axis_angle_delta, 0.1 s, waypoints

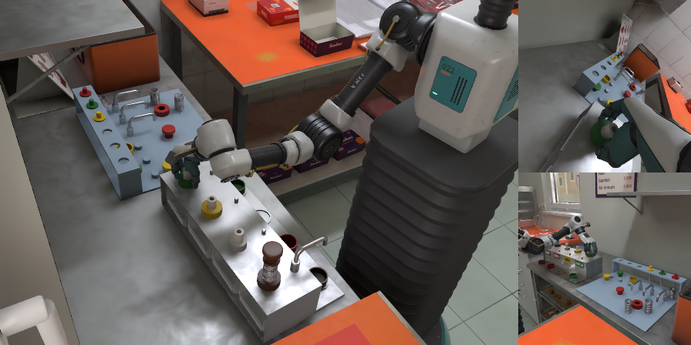R 517 -390 931, 0 0 -100, -9 -100 0, 40, tips 9 20 124, 27 73 125, 6 77 126, -10 43 56, -22 41 51. Base. Camera 1085 408 1834, -54 -52 -67, -74 67 7

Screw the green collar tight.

position: -0.4 -0.1 0.3; rotation: -0.09 0.21 0.97 1.8; gripper: 2.6; thumb: 0.3 0.7 -0.1; index: -0.1 -0.3 -0.1; middle: 0.0 -0.4 -0.1; ring: 0.0 0.0 0.0; little: 0.0 0.0 0.0
base: 0.0 0.0 0.0
